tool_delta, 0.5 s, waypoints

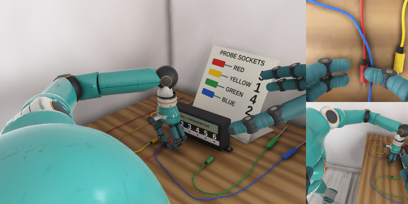R 148 190 409, -71 42 57, 57 -13 81, 126, tips 0 -75 146, 12 74 147, -12 74 147. L 21 532 840, 0 100 0, -63 0 77, 18, tips 0 18 130, 12 -17 131, -12 -18 131. Camera 545, -3 41 91, 100 6 0

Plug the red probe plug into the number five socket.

R500500500 L501508516500500500501i500500500m500500500
